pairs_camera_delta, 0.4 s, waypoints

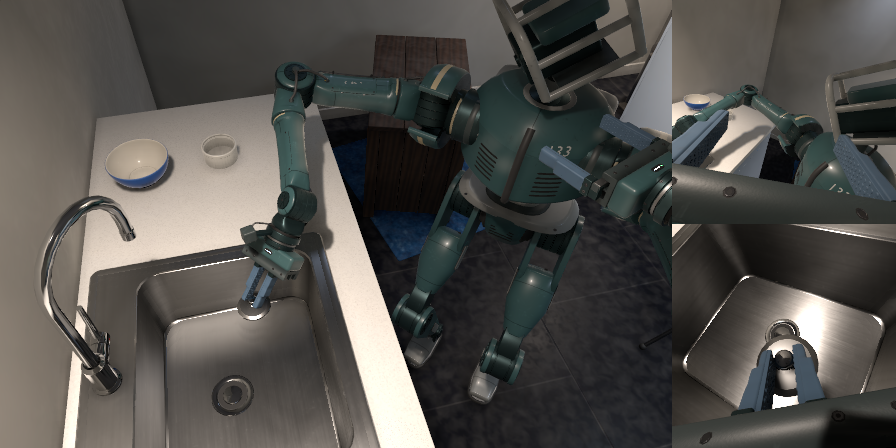R -163 147 1036, -43 88 19, -78 -47 42, 20. L 334 -114 713, -53 -59 60, 85 -42 32, 110. Camera 1835, 0 -65 -76

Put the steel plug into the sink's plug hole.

R: position x=-33 y=+155 z=+37 rotation rx=-0.1 ry=+1.1 rz=+1.1 grip=-19 | L: position x=+0 y=+0 z=+0 rotation rx=+0.0 ry=+0.0 rz=+0.0
